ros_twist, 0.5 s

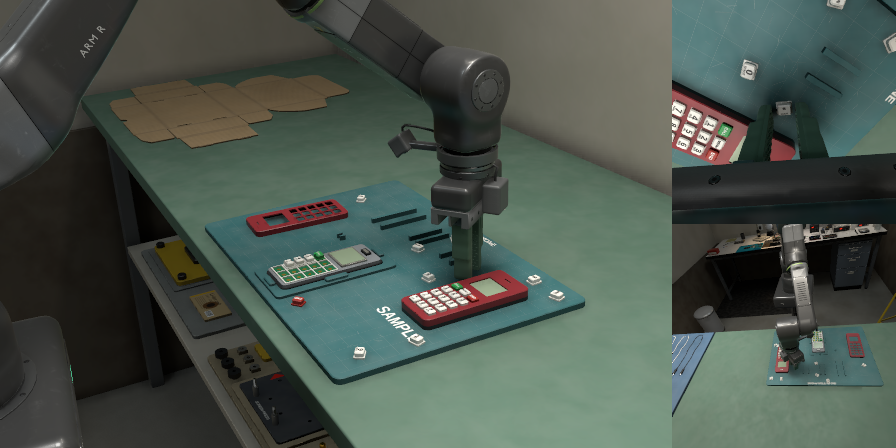R 646 65 26, 0 0 -100, 76 65 0, 20. Base. Camera 197 -777 507, 29 87 -40, 94 -35 -6

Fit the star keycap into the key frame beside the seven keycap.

twist: {linear: {x: -0.003, y: 0.002, z: 0.030}, angular: {x: 0.00, y: 0.01, z: -0.04}}
gripper: {position: 0.009}
cmd_vel: {linear: {x: 0.000, y: 0.000}, angular: {z: 0.000}}
